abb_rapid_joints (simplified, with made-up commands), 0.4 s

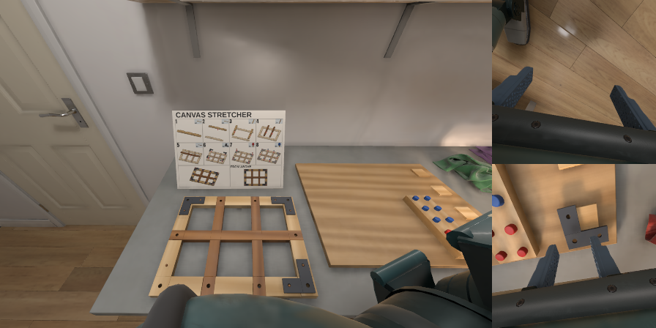R joints 95 116 -102 58 -88 83 -39, 74 -779 919, -1 0 -100, -32 -95 0, 45. L joints -14 31 -55 40 -145 7 -153, 21 369 402, 1 -1 -100, -1 100 -1, 110. Torso joints 404. Base. Head -20 39. Camera 109 -29 1343, 73 -27 -63, -34 -94 0
T_ROB_R: MoveAbsJ [95.4,115.8,-102.0,57.8,-88.5,82.8,-38.9], v10, fine, tool0;
T_ROB_R: g_MoveTo 45.0;
T_ROB_L: MoveAbsJ [-14.5,30.6,-55.1,39.9,-145.3,7.4,-153.5], v10, fine, tool0;
T_ROB_L: g_MoveTo 110.0;
Set_torso [404.1];
Set_base [0.0,0.0,0.0];
Set_head [-20.0,39.2];

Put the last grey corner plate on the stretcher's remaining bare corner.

T_ROB_R: MoveAbsJ [96.4,112.4,-105.8,55.1,-86.6,80.6,-38.8], v60, fine, tool0;
Set_base [0.0,-0.1,0.0];
Set_head [-19.9,39.3];
